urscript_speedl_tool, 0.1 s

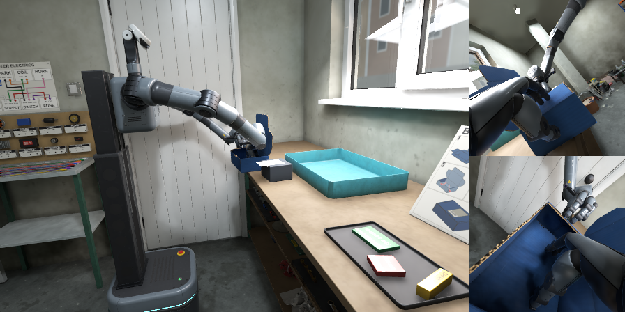R 78 376 1362, 8 100 5, -21 -3 98, 93, tips 16 -10 123, 28 98 126, 6 100 124, -13 42 59. L 25 318 1491, 14 74 -66, -17 68 72, 58, tips 17 -10 124, 27 -83 125, 6 -84 125, -13 -40 66. Base. Camera 1192, -1 23 97, 100 6 0

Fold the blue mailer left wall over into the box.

speedl(in_tool([0.000, 0.000, 0.000, 0.00, 0.00, 0.00]), a=5) # right
rq_move(48) # right
set_thumb([0.000, 0.000, 0.000]) # right
set_index([0.000, 0.000, 0.000]) # right
set_middle([0.000, 0.000, 0.000]) # right
set_ring([0.000, -0.005, 0.016]) # right
speedl(in_tool([-0.004, 0.030, 0.006, -0.08, -0.01, -0.01]), a=5) # left
rq_move(113) # left
set_thumb([0.000, 0.000, 0.000]) # left
set_index([-0.001, 0.012, 0.001]) # left
set_middle([0.000, 0.000, 0.000]) # left
set_ring([0.000, 0.000, 0.000]) # left
set_base([0.000, 0.000, 0.00])
